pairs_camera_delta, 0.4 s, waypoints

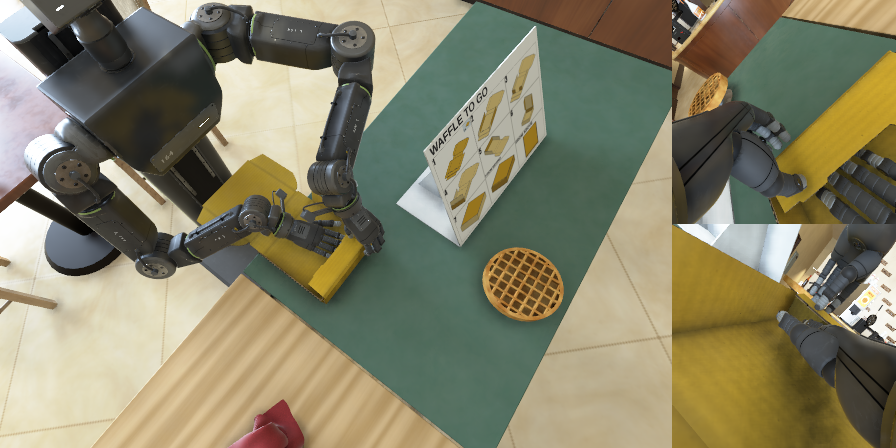R -25 47 918, 46 40 79, 83 13 -54, 31, tips 55 80 66, 23 120 82, 4 129 86, -15 122 82, -33 103 71. L 54 44 818, 1 37 93, -74 -63 26, 40, tips 12 -13 105, 18 -66 105, 3 -65 105, -11 -66 102, -23 -68 92. Base. Camera 826, -8 -41 -91

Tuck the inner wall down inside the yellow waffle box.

R: position x=-38 y=+5 z=-3 rotation rx=+0.6 ry=+1.0 rz=+3.3 grip=+1 thumb thumb_x=+0 thumb_y=+0 thumb_z=+0 middle middle_x=+0 middle_y=+0 middle_z=+0 ring ring_x=+0 ring_y=-1 ring_z=+0 little little_x=+0 little_y=+0 little_z=+0 | L: position x=+1 y=+0 z=+1 rotation rx=+0.0 ry=+0.2 rz=+0.0 grip=+1 thumb thumb_x=-1 thumb_y=+1 thumb_z=+0 index index_x=+0 index_y=+1 index_z=+0 middle middle_x=+0 middle_y=+1 middle_z=+0 ring ring_x=+0 ring_y=+0 ring_z=+0 little little_x=+0 little_y=+0 little_z=+0 | base forward=+0 left=+0 turn_left=+0.0
